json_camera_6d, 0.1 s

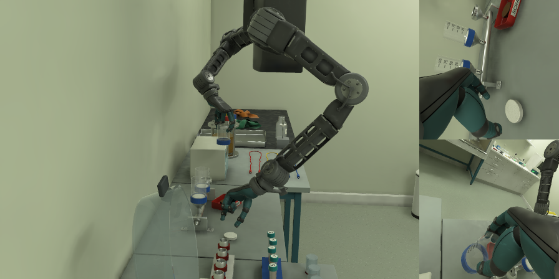R 61 -50 2060, 0 97 25, 73 17 -67, 46, tips 15 14 124, 24 76 125, 6 76 125, -10 43 55. L 69 269 1613, -43 89 -15, 65 19 -74, 34, tips 15 -13 124, 15 -80 125, 6 -44 74, -10 -40 66. Base. Camera 718, 1 -97 -24
{"right": {"position": [0.061, -0.050, 2.060], "rotation": [0.687, -0.182, 0.704, 0.727, 0.166, -0.667], "gripper": 0.046, "thumb": [0.015, 0.014, 0.124], "index": [0.024, 0.076, 0.125], "middle": [0.006, 0.076, 0.125], "ring": [-0.010, 0.043, 0.055]}, "left": {"position": [0.069, 0.269, 1.613], "rotation": [0.631, 0.410, 0.658, 0.647, 0.190, -0.739], "gripper": 0.034, "thumb": [0.015, -0.013, 0.124], "index": [0.015, -0.080, 0.125], "middle": [0.006, -0.044, 0.074], "ring": [-0.010, -0.040, 0.066]}, "base": [0.000, 0.000, 0.000]}

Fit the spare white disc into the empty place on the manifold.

{"right": {"position": [0.061, -0.050, 2.060], "rotation": [0.687, -0.182, 0.703, 0.727, 0.166, -0.667], "gripper": 0.031, "thumb": [0.016, 0.040, 0.119], "index": [0.022, 0.065, 0.123], "middle": [0.006, 0.064, 0.122], "ring": [-0.010, 0.043, 0.055]}, "left": {"position": [0.070, 0.279, 1.616], "rotation": [0.632, 0.411, 0.657, 0.646, 0.189, -0.740], "gripper": 0.039, "thumb": [0.015, -0.010, 0.124], "index": [0.015, -0.083, 0.125], "middle": [0.006, -0.044, 0.074], "ring": [-0.010, -0.041, 0.066]}, "base": [0.000, 0.000, 0.000]}
